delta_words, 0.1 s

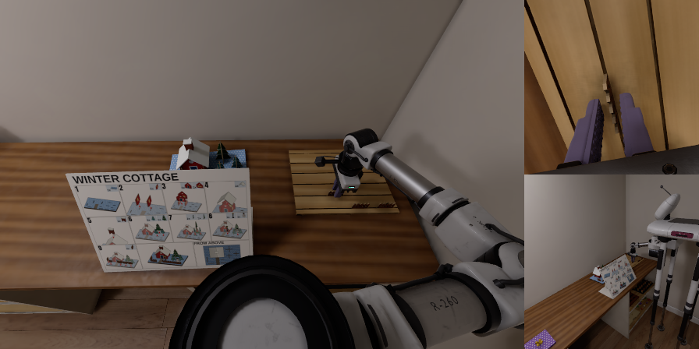R 252 624 405, 0 100 0, -2 0 100, 18. Base. Head 0 53. Camera 665, 0 80 61, 100 0 0

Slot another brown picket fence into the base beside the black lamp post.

R tipaway 0 close 18 B500500500
